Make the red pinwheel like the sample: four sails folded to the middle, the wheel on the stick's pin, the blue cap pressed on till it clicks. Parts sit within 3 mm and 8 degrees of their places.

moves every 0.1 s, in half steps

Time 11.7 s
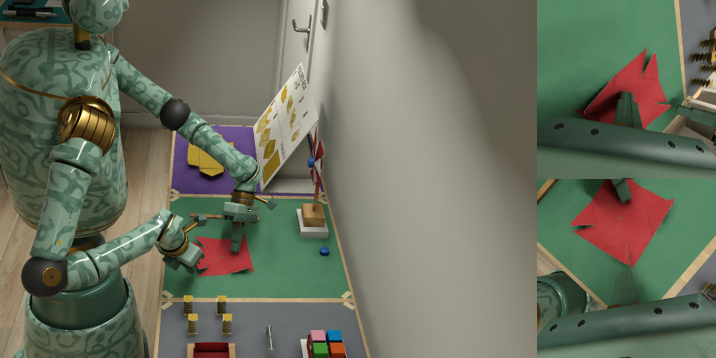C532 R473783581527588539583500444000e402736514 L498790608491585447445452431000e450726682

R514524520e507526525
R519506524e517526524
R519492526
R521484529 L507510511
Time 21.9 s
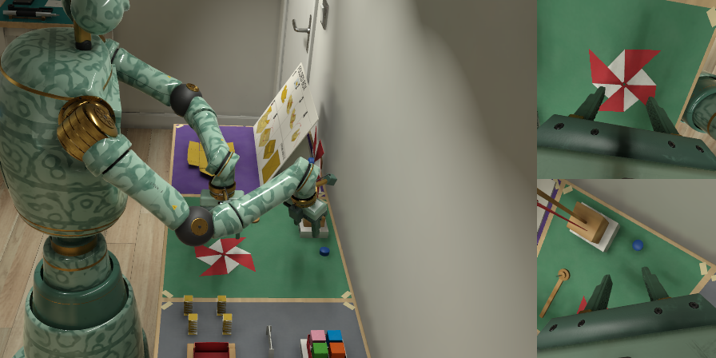C532 R549765609519593530574507433053e476729557 L490775605503600496400504506072e458709673

R567500514494508485500 L505482495514532504500
R526500505 L504488497504512500500
L502494498
R498500500500500498500
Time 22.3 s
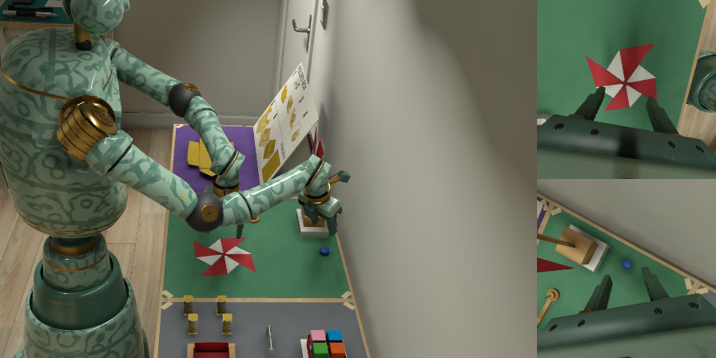C532 R558764611526593527572500430053e480725563 L491772605501600501402501520072e458707668

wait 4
R498500500
hold
R498500500
hold
hold
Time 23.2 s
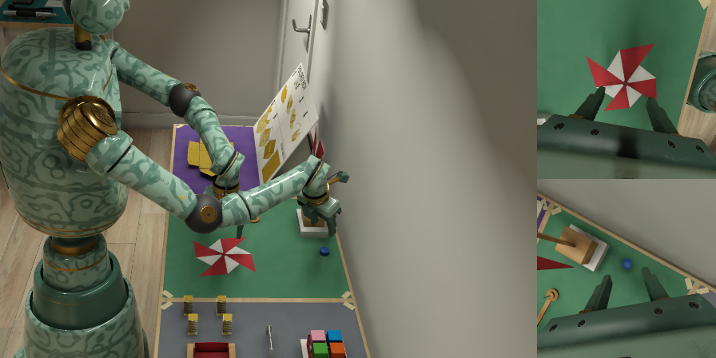C532 R557765611526593527572500430053e479726562 L491772605501600501402501520072e458707668

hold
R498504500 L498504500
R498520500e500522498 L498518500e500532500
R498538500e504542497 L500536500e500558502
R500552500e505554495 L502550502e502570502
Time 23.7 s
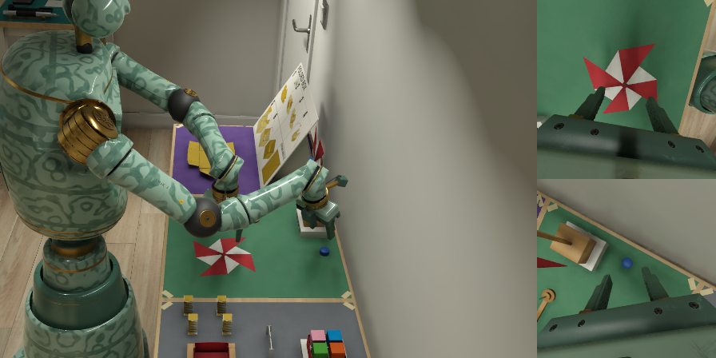C532 R557769611526593527572500430053e479730562 L491776604501600501402501520072e457713668

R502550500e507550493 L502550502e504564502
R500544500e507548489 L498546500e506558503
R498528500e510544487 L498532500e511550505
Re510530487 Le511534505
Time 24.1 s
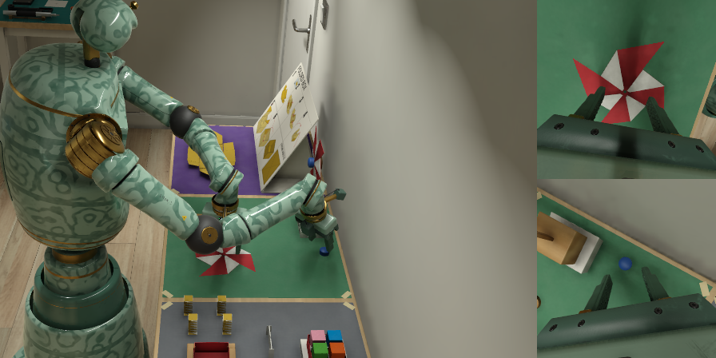C532 R557779611526593527572500430053e481740560 L491786604501600501402501520072e459725669

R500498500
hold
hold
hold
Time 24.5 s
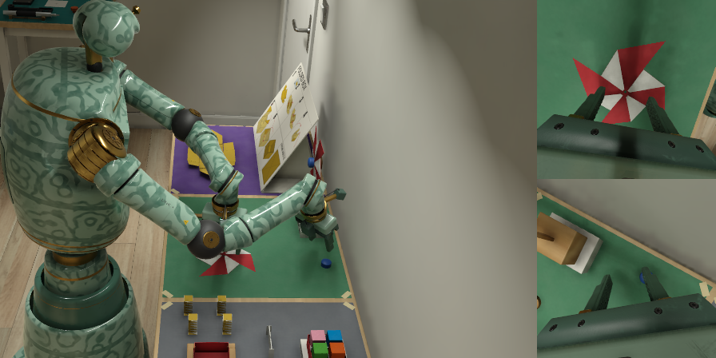C532 R557778611526593527572500430053e482741559 L491785605501600501402501520072e459727669

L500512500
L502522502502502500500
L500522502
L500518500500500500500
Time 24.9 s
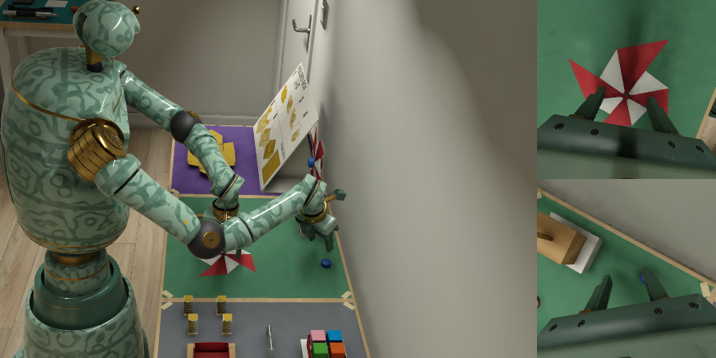C532 R557778611526593527572500430053e482741559 L491789605501600502402500521072e459728668

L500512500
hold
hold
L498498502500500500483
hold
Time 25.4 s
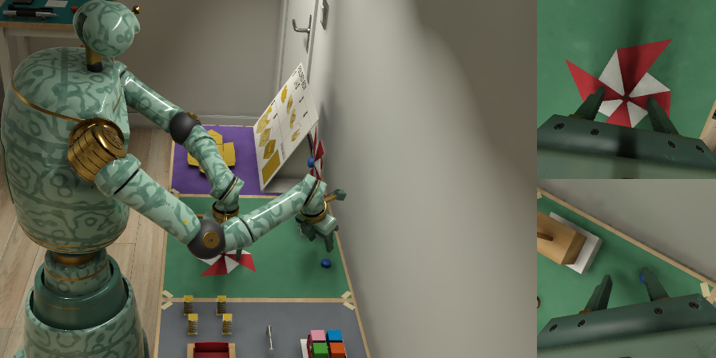C532 R557778611526593527572500430053e482741559 L491790605501600502402500520072e458729668

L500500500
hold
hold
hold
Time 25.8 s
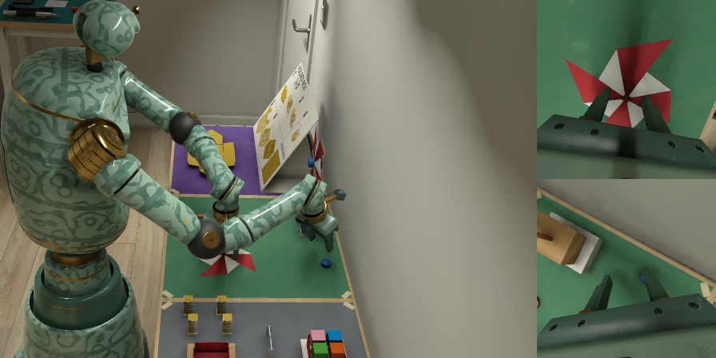C532 R557778611526593527572500430053e482741559 L491791605501600502402500520055e458729668

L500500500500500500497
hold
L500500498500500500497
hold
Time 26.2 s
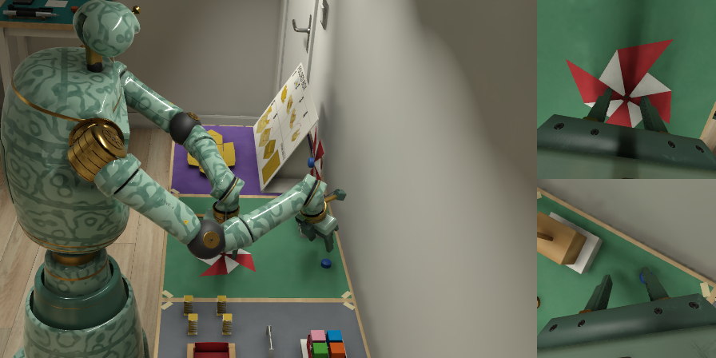C532 R557778611526593527572500430053e482741559 L491791605501600502402500520049e458729668

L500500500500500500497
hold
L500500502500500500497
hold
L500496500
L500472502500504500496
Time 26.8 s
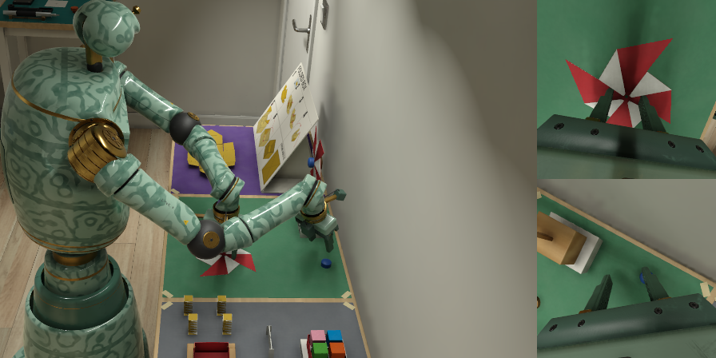C532 R557778611526593527572500430053e482741559 L492790605501600502402500520045e458729668

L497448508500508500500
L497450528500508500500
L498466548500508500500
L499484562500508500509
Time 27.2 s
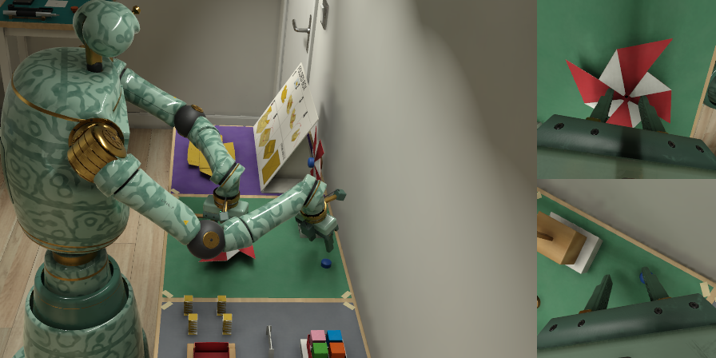C532 R557778611526593527572500430053e481741559 L491782610501600501403501526044e461726675

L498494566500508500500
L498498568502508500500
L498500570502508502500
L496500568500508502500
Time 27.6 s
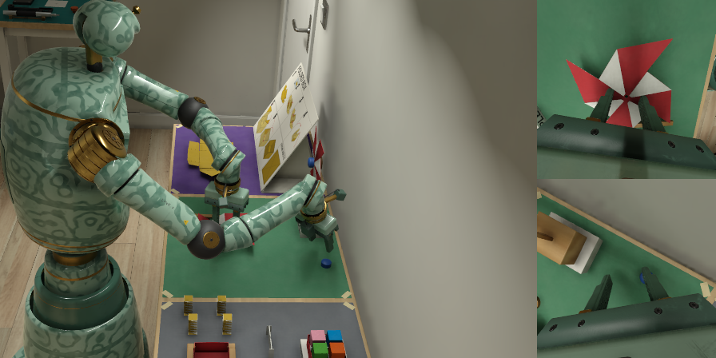C532 R557778611526593527572500430053e481741559 L491781624501600502405500531044e462726690

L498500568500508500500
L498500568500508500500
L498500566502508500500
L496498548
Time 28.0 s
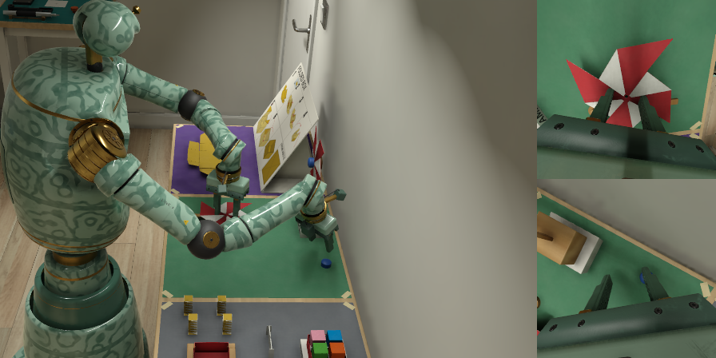C532 R557778611526593527572500430053e481741559 L491781638501600501407500537044e460727703

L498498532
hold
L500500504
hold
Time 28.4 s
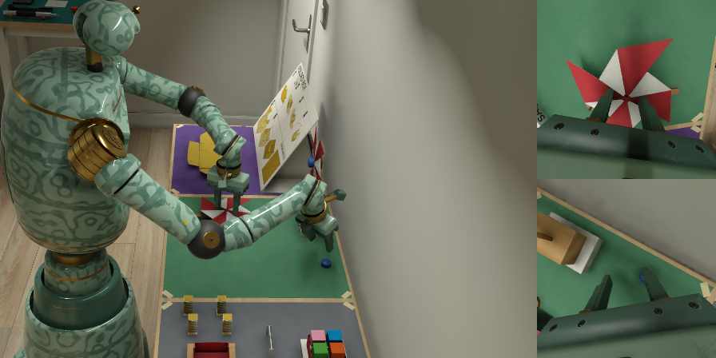C532 R557778611526593527572500430053e481741559 L491781642501600502407500537044e459727706

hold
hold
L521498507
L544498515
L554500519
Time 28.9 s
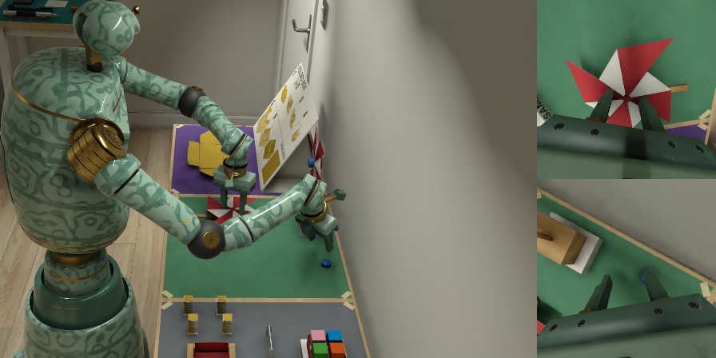C532 R557778611526593527572500430053e482741559 L497781644500600502407499537044e459726706

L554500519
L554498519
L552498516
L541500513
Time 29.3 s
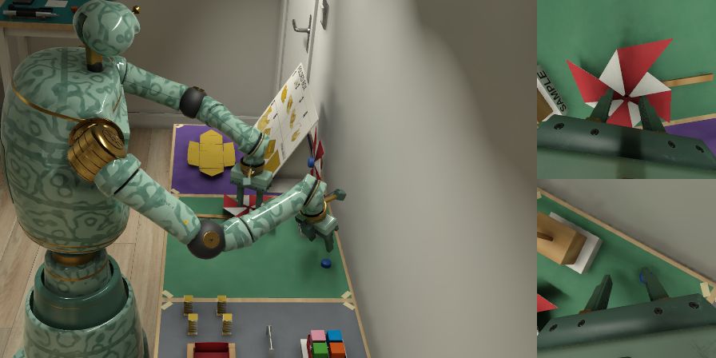C532 R557778611526593527572500430053e482741559 L508781648500600502407499537044e461725702

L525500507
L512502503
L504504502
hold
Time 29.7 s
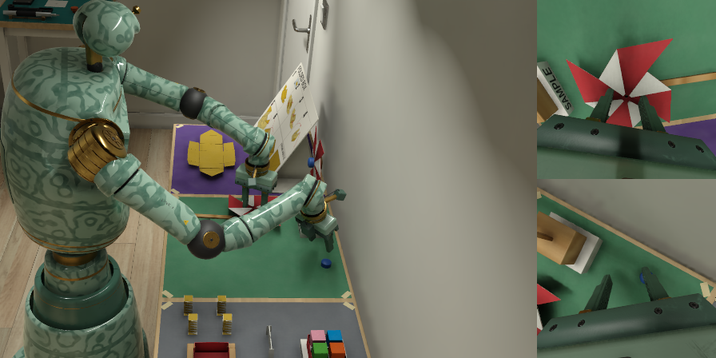C532 R557778611526593527572500430053e482741559 L510782649500600502407500537044e461725701

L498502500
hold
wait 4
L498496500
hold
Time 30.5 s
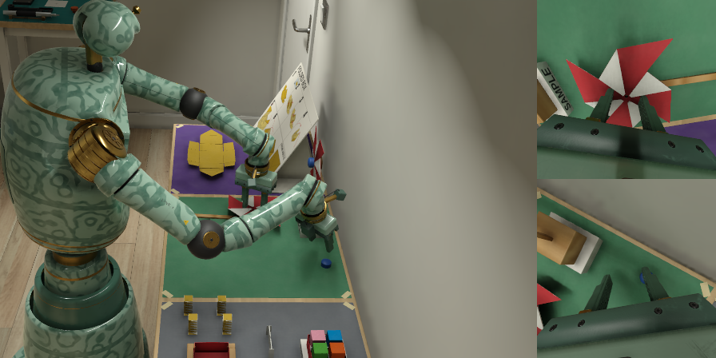C532 R557778611526593527572500430053e482741559 L510782649500600502407500537044e461725701

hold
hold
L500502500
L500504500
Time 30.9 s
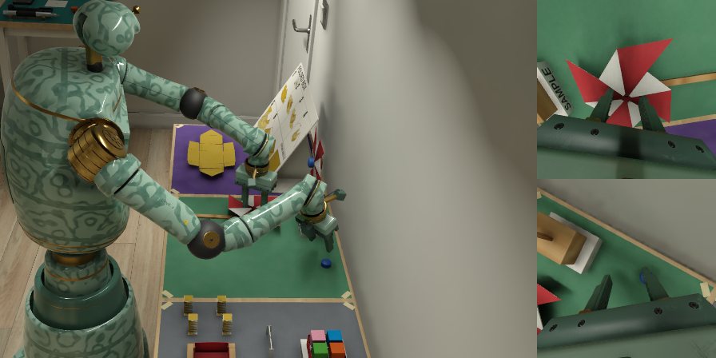C532 R557778611526593527572500430053e482741559 L510782649500600502407500537044e461725701

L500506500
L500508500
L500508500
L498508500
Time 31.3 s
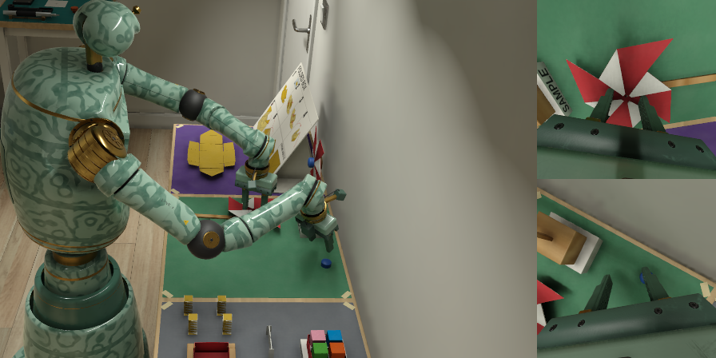C532 R557778611526593527572500430053e482741559 L510784649500600502407500537044e461726700

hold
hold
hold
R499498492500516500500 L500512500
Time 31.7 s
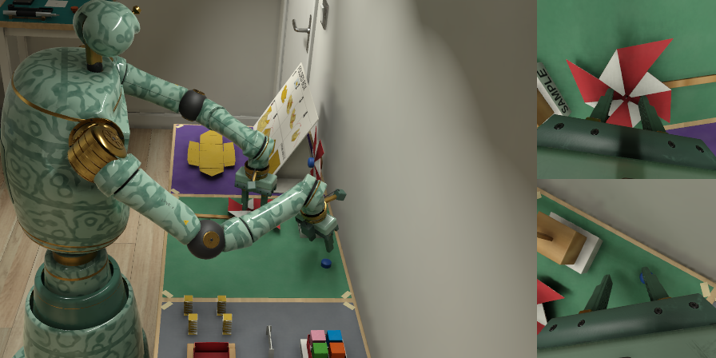C532 R557778611526593527571500430053e482741559 L510784649501600502407500537044e460726700

R500498484500532500500 L500524500498500500514
R500498482500540500500 L500520500
R502498482498540500500 L498502502500496498500
R500500482498540500500 L497470510498484498500
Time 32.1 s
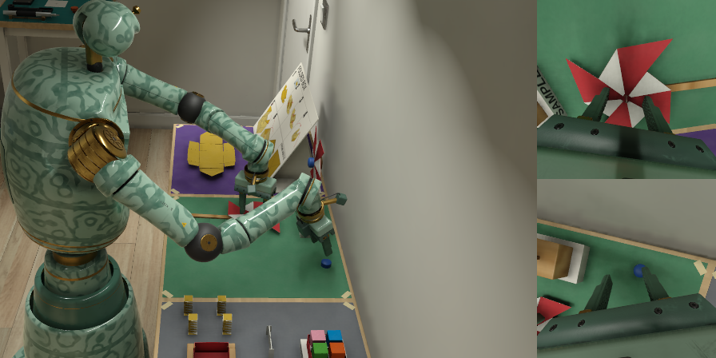C532 R558778607533593518548500412053e480743558 L510787649501600502406500535058e460728700

R500500482500538502500 L498446518494472497500
R500498482500538502500 L498450520492464497500
R500498482498536500500 L496468518494462497500
R498498482498524500500 L496478516494462497500e493500527
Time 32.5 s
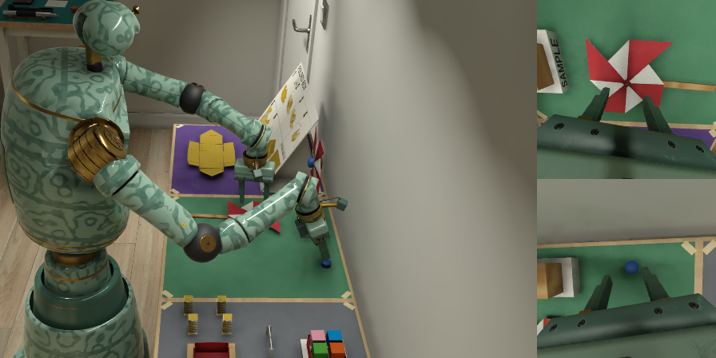C532 R558779603535593510526500404053e479744559 L510779652504600498401504514058e460724707

R498498482 L496480514493464495500e491502527
L496484516493464495500
R498498496 L498484518494464497500
L498486520494464497500
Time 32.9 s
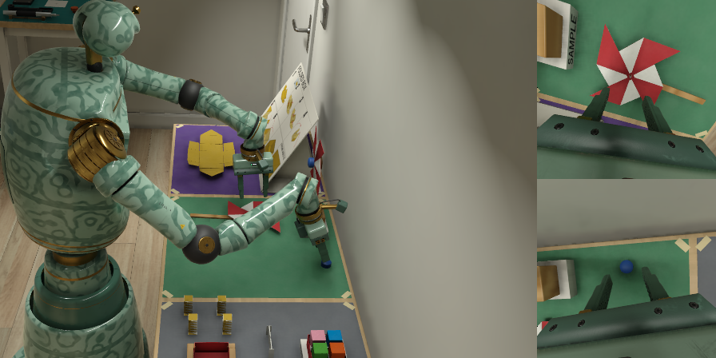C532 R558778601535593508522500403053e479744558 L509775656508599494402507484058e458724713

L497488522492462497500
L495492524493462495500
L495494524494464497500
L495496524494464497500
